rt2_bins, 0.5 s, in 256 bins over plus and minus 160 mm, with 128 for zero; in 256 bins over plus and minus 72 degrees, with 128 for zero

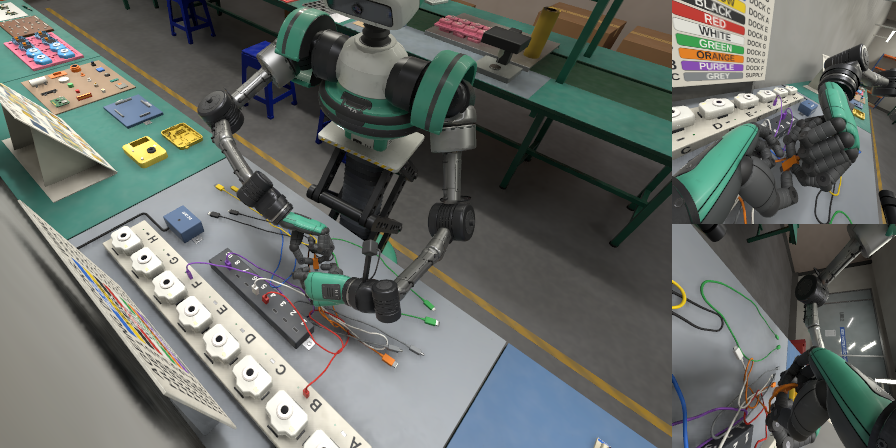R 459 142 112, 42 54 -73, -73 68 8, 2, tips 18 33 108, 18 56 110, 6 45 63, -11 42 56, -22 42 51. L 461 136 99, -56 -60 -57, -73 69 -1, 12, tips 17 -28 106, 18 -66 108, 7 -44 75, -10 -41 66, -22 -39 60. Base. Camera 860 415 796, -58 -34 -74, -56 83 6

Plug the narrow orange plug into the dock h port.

0 128 128 128 128 128 128 255 128 128 128 128 128 128 128 128 128 128 128 128 128 128 128 149 152 134 128 128 128 223 128 128 128 128 128 128 128 128 128 128 128 128 128 128 128 128 128 128
